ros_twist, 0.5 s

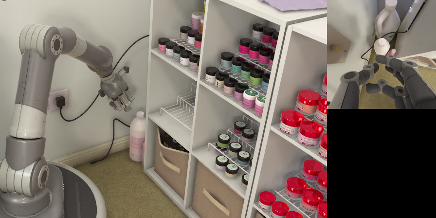R 427 519 323, 36 23 -90, 53 -85 0, 16, tips 0 -19 176, 30 -6 165, 0 21 178, -30 -23 136. Camera 202 -1035 1247, 22 83 -51, 97 -22 6

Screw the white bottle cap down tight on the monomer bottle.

twist: {linear: {x: 0.000, y: 0.001, z: 0.000}, angular: {x: 0.00, y: 0.00, z: 0.00}}
gripper: {position: 0.052}
thumb: {thumb_x: 0.000, thumb_y: -0.049, thumb_z: 0.001}
index: {index_x: 0.000, index_y: 0.000, index_z: 0.000}
middle: {middle_x: 0.000, middle_y: 0.032, middle_z: 0.001}
ring: {ring_x: 0.000, ring_y: 0.000, ring_z: 0.000}
